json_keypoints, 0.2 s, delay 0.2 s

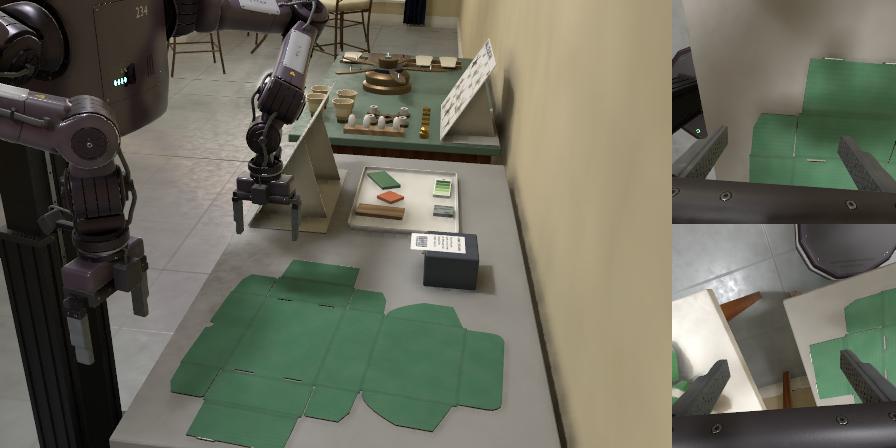R 324 -349 989, 0 0 -100, 0 100 0, 110. L 287 190 887, 1 -2 -100, 99 12 1, 110. Base. Camera 885 -995 1546, -32 84 -44, 93 36 2
{"right": {"points": [323.8, -349.2, 1109.1, 323.6, -414.1, 989.1, 323.7, -284.1, 989.2]}, "left": {"points": [285.4, 191.5, 1006.9, 351.6, 197.8, 887.8, 222.7, 181.6, 886.1]}, "base": [0.0, 0.0, 0.000]}

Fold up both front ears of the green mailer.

{"right": {"points": [324.0, -349.6, 1108.9, 323.8, -414.5, 988.9, 323.9, -284.5, 988.9]}, "left": {"points": [284.0, 196.2, 1006.6, 348.5, 204.8, 886.6, 219.7, 187.5, 886.6]}}
